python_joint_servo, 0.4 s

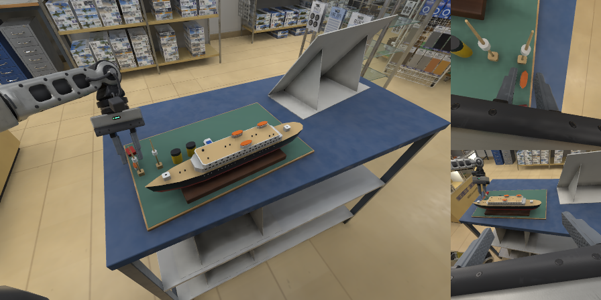R joints -2 58 51 122 -62 88 -29, 339 -323 331, 55 74 -40, 82 -57 8, 110. L joints 71 56 -80 70 -72 103 -129, 411 340 47, -45 -33 -83, -59 81 0, 28. Torso joints 391. Base. Head 13 46. Camera 118 18 445, 68 16 -72, 22 -97 0
right.servo_j([-0.029, 1.007, 0.895, 2.121, -1.087, 1.531, -0.499])
right.gripper.move(0.110)
left.servo_j([1.236, 0.971, -1.393, 1.220, -1.259, 1.800, -2.255])
left.gripper.move(0.028)
torso.move(0.391)
base.move(0.000, 0.000, 0.000)
head.move(0.226, 0.804)

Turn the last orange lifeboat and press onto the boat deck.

left.servo_j([1.203, 0.961, -1.398, 1.199, -1.265, 1.761, -2.265])
